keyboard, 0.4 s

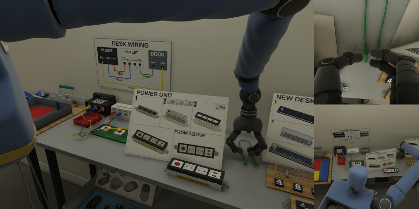R 372 555 803, 7 100 -1, 97 -7 -24, 16, tips 0 -20 159, 15 18 160, -15 19 160. Base. Camera 593, 0 38 92, 100 0 0

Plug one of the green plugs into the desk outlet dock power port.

> s1
